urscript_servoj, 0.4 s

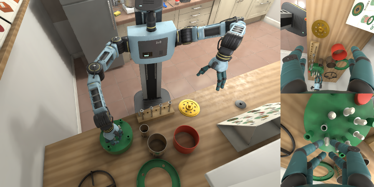R joints 91 34 -100 49 -80 79 49, 625 -299 838, 5 7 -100, -82 57 0, 14, tips 18 -16 130, 19 14 131, -19 11 131, -19 -10 132. L joints 132 63 -110 103 -63 93 67, 453 260 1050, 9 -18 -98, 89 45 0, 112, tips 19 66 131, 19 -66 131, -19 -66 131, -19 66 131. Torso joints 605. Base. Camera 967 -118 1650, -63 -1 -78, 10 99 -9
servoj([1.5861, 0.5922, -1.7477, 0.8587, -1.3914, 1.3849, 0.8595]) # right
rq_move(224) # right
set_thumb([0.018, -0.016, 0.130]) # right
set_index([0.019, 0.014, 0.131]) # right
set_middle([-0.019, 0.011, 0.131]) # right
set_ring([-0.019, -0.010, 0.132]) # right
servoj([2.3120, 1.0923, -1.9220, 1.8012, -1.1010, 1.6161, 1.1686]) # left
rq_move(0) # left
set_thumb([0.019, 0.066, 0.131]) # left
set_index([0.019, -0.066, 0.131]) # left
set_middle([-0.019, -0.066, 0.131]) # left
set_ring([-0.019, 0.066, 0.131]) # left
set_torso([0.605])
set_base([0.000, 0.000, 0.0000])

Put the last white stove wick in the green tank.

servoj([1.5956, 0.5943, -1.7461, 0.8626, -1.3907, 1.3946, 0.8617]) # right
rq_move(213) # right
set_thumb([0.018, -0.017, 0.131]) # right
set_index([0.019, 0.018, 0.131]) # right
set_middle([-0.019, 0.017, 0.131]) # right
set_ring([-0.019, -0.018, 0.131]) # right
set_base([0.000, 0.000, -0.0001])
